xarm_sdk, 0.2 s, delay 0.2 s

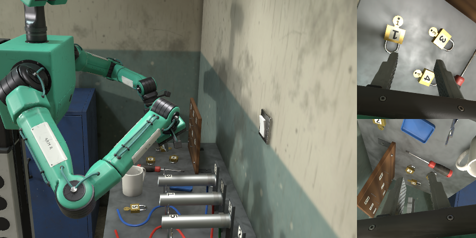R 547 -149 1044, 12 57 -81, -83 -39 -40, 33. L 499 249 941, 30 -13 -94, 34 -91 24, 54. Base. Camera 523 -1419 1622, 3 94 -35, 100 -2 4
right.set_servo_cartesian([547.1, -148.6, 1043.6, -153.6, 25.4, -53.0])
right.set_gripper_position(258)
left.set_servo_cartesian([499.0, 249.5, 940.5, 165.8, -13.2, 24.1])
left.set_gripper_position(418)
base.move(0.0, 0.0, 0.0)

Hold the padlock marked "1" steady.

right.set_servo_cartesian([575.0, -57.6, 998.2, -160.0, 26.9, -36.5])
left.set_servo_cartesian([495.3, 279.0, 884.4, 179.8, -20.4, 12.7])
base.move(0.1, -0.1, 0.0)
